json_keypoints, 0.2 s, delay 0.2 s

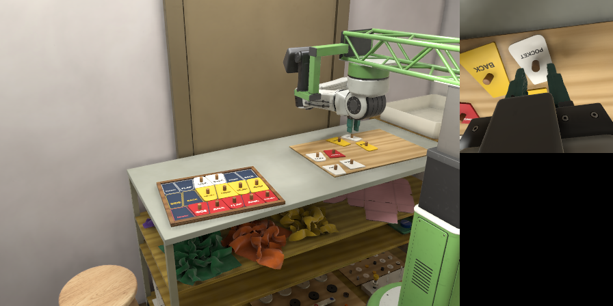R 736 -329 57, 0 0 -100, 3 -100 0, 33. Base. Camera -736 1030 762, 84 -38 -39, -42 -91 -3
{"arm": {"points": [736.0, -329.6, 177.4, 735.4, -302.7, 57.4, 736.8, -355.8, 57.3]}, "base": [0.0, 0.0, 0.000]}

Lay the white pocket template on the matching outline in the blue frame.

{"arm": {"points": [736.6, -329.1, 157.2, 736.0, -302.3, 37.2, 737.5, -355.4, 37.1]}, "base": [0.3, -0.1, 0.000]}
